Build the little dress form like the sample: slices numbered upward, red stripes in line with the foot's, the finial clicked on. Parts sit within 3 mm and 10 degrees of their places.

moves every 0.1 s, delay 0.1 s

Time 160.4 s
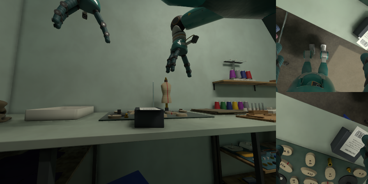C494 R548464357500600500416500446126t500425646i512574647m488574647e596424303 L455439328501600500585499553126t500575645i512426647m488426647e440417264 E467494

hold
R500498500 L500498500
R500493500e498490496 L500493499e502493499
R501486499e497481494 L501486499e504486497
R501480499e497474493 L501479499e508480497
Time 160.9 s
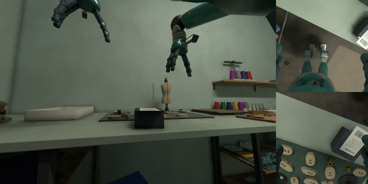C494 R548463356500600500416500446126t500425646i512574647m488574647e596422301 L455438327500600500585499553126t500575645i512426647m488426647e442416263 E467494

R501476499501500500500e496472493 L501476499e514480499
R500471500e495470492 L500471500e520480500
R500472500e495471494 L500472500501500501500e518480499
R500474499500500501500e497472494 L502468497502500501500e513476495
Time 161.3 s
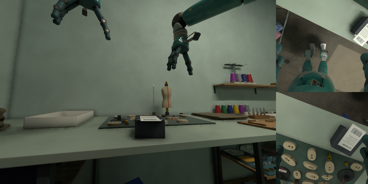C494 R549462355500600501416501446126t500425646i512574647m488574647e595421298 L455436326500600501585499553126t500575645i512426647m488426647e448418262 E467494

R501475499e498472494 L505462493502500502500e510471490
R501476499e498472494 L507458490503500503500e510467487
R501475499501500500500e497471494 L509453488504500503500e510465484
R500476500e497471494 L509453487504500503500e510464483
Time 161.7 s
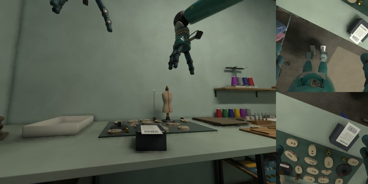C494 R550462353500600501416500446126t500425646i512574647m488574647e594418294 L459429320497600507585499553126t500575645i512426647m488426647e455415256 E467494

R500477500e497470494 L510451484505500503500e511463481
R501476499e496469493 L513447480505500504500e513460477
R501476499e495469493 L515444477506500505500e515459474
R501478500e493468493 L518442473507500505500e517459471
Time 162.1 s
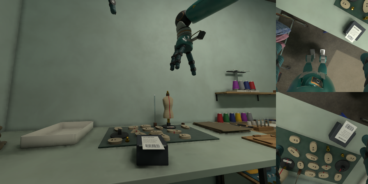C494 R551464352499600502416500446126t500425646i512574647m488574647e593417290 L465419311491598516585499553126t500575645i512426647m488426647e462410245 E467494

R500482501e490468493 L518446473507500505500e517461471
R499488502e489471494 L515458477505500504500e514465472
R498496503499501499500e489482498 L509475486503500502500e509478480
R498503503e492494502 L503491495e503491492
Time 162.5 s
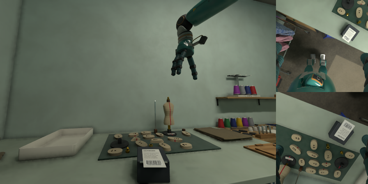C494 R551471352500600501416500446126t500425646i512574647m488574647e589418287 L472413300485596525585500553126t500575645i512426647m488426647e469408232 E467494

Le499501501
hold
R501496499
hold
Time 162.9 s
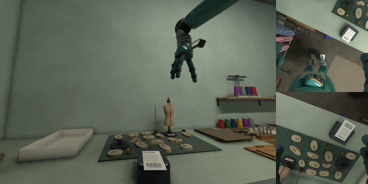C494 R551472352500600500416501447126t500425646i512574647m488574647e588418287 L472414300485596524585500553126t500575645i512426647m488426647e468408233 E467494

E500528
hold
hold
hold
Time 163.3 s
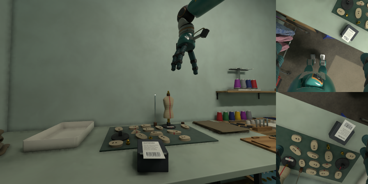C499 R551470352500600500415501447126t500425646i512574647m488574647e588416287 L472412300485596524585500553126t500575645i512426647m488426647e468407232 E467499

hold
hold
E501504
E506524
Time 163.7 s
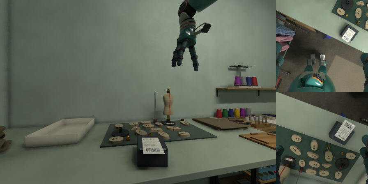C500 R551470352500600500415501447126t500425646i512574647m488574647e588416287 L472412300485596524585500553126t500575645i512426647m488426647e468407232 E467500

E514555
E523588
E528610
E529614
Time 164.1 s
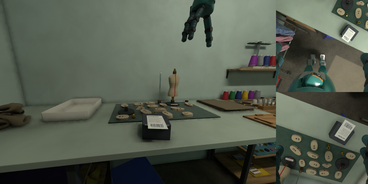C518 R560464346500600500411501454126t500425646i512574647m488574647e592410278 L478406301487596526589500546126t500575645i512426647m488426647e468401234 E472518

E525598
E517566
hold
hold
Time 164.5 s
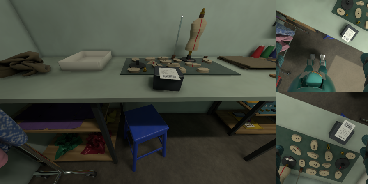C537 R570458342500600500408501462126t500425646i512574647m488574647e596404271 L484400304490596527593500538126t500575645i512426647m488426647e469395238 E477537

hold
hold
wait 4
R502499500
R505498499500499501500
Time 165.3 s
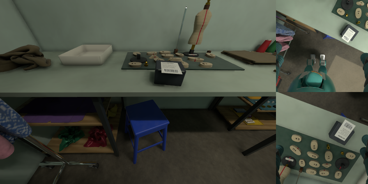C538 R571458341500600500407501462126t500425646i512574647m488574647e597404271 L484399304490596527593500537126t500575645i512426647m488426647e469394238 E477538

R508496498
R511495497501499501500
R513495496502499501500
R515495495501498502500
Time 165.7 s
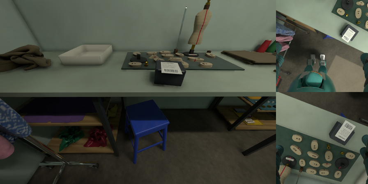C538 R575456341499600502408500461126t500425646i512574647m488574647e601405269 L484399304490596527593500537126t500575645i512426647m488426647e469394238 E477538

R517495495501497503500
R519495495502497503500
R520497494502497503500e516507490
R520499494501496503500
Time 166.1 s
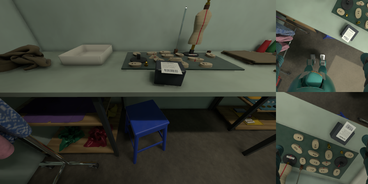C538 R582454338494600504410497457126t500425646i512574647m488574647e608408265 L484399304490596527593500537126t500575645i512426647m488426647e469395238 E477538

R519500493501495503500
R518501494501494504500
R517505494501493504500e521517496
R515508495501492504500e522520498
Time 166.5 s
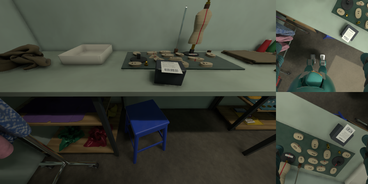C538 R589453336489599505413493451126t500425646i512574647m488574647e614411262 L484399304490596527593500537126t500575645i512426647m488426647e469394239 E477538

R511509496500491504500e520521500
R508511497500489504500e518521502
R504513498500488504500e516523505
R500513500501487504500e513523508
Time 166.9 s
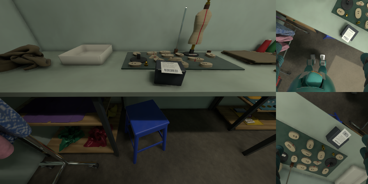C538 R595458334481598504423488438126t500425646i512574647m488574647e625423263 L484399304490596527593500537126t500575645i512426647m488426647e469394238 E477538

R495513501501485503500e510523511
R491513503501484503500e508523514
R486512504500484503500e505522518
R481512505500484503500e502521521
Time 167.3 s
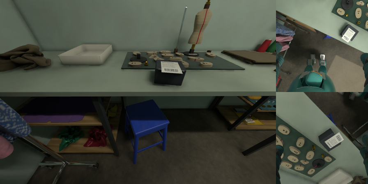C538 R592463335475597500439485422126t500425646i512574647m488574647e628432268 L484399304490596527593500537126t500575645i512426647m488426647e469394239 E477538

R477511505500483502500
R473509506501483502500
R470507506501483501500e491512525
R469504505501483500500e488507525
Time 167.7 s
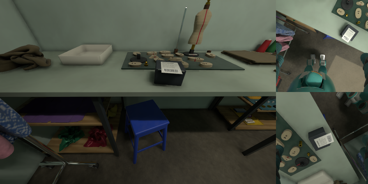C538 R582468337473596494460484410126t500425646i512574647m488574647e626439278 L484399304490596527593500537126t500575645i512426647m488426647e469394238 E477538

R467500504502483499500e486504524
R468497503502483498500e484501523
R468496502503483497500e482498522
R469493501504484497500e482495519
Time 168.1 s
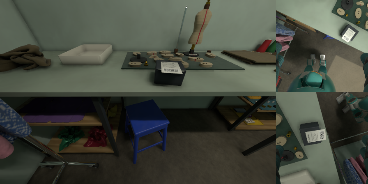C538 R569468338477597490485486402126t500425646i512574647m488574647e620440289 L484399304490596527593500537126t500575645i512426647m488426647e469394238 E477538

R471493499504485496500e482494517
R473491498504486495500e481491515
R476490498504487495500e483488513
R478490498504488495500e483487510 Le500500499
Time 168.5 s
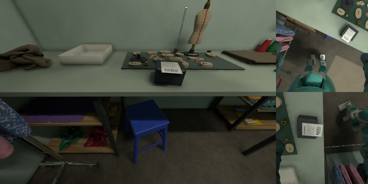C538 R557465338486599492506492400126t500425646i512574647m488574647e612437295 L484399304490596527593500537126t500575645i512426647m488426647e469394238 E477538

R481491498504489495500e485488509
R483490497504490495500e486489508
R486489497504492496500e488489505
R488492497503493496500e490490504
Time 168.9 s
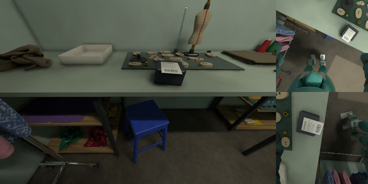C538 R549461337494600496521497402126t500425646i512574647m488574647e605432298 L484399304490596527593500537126t500575645i512426647m488426647e469394238 E477538

R490493498503494497500e491491503
R492494498502496497500e493493502
R495496499502497498500e495495501 Le500502501
R497497499501498499500e497497500
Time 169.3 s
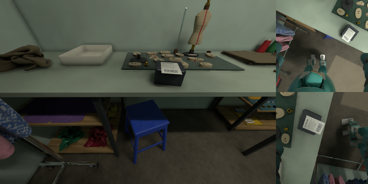C538 R545458337499600499529499404126t500425646i512574647m488574647e602429299 L484399304490596527593500537126t500575645i512426647m488426647e469394238 E477538

hold
hold
hold
hold
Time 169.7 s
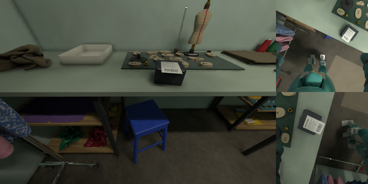C538 R545457337500600500530500405126t500425646i512574647m488574647e602428299 L484399304490596527593500537126t500575645i512426647m488426647e469394238 E477538

hold
hold
B502497498
B504494495
B506491492
